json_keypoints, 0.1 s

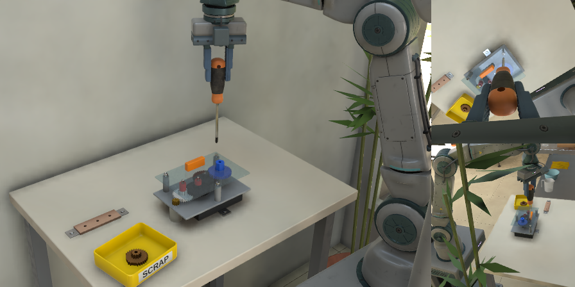R 486 158 1137, -5 3 -100, -50 -87 0, 31. Camera -422 875 1617, 68 -54 -49, -61 -79 2
{"arm": {"points": [492.3, 154.3, 1256.3, 498.6, 180.2, 1136.6, 473.1, 135.8, 1136.5]}}

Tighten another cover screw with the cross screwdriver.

{"arm": {"points": [484.2, 161.0, 1270.1, 480.8, 173.1, 1150.4, 473.7, 154.3, 1150.3]}}
